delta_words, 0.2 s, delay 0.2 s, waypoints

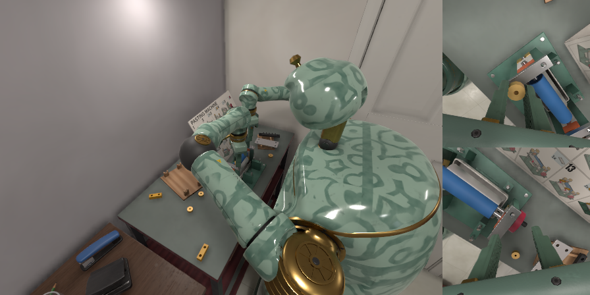R 108 563 823, 0 100 -1, -35 1 94, 44. L 49 574 650, 0 100 0, -17 0 99, 22. Base. Camera 1514, -2 61 79, 100 3 0

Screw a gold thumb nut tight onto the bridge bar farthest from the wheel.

R right 0 cw 1 L down 1 close 7 B500500500
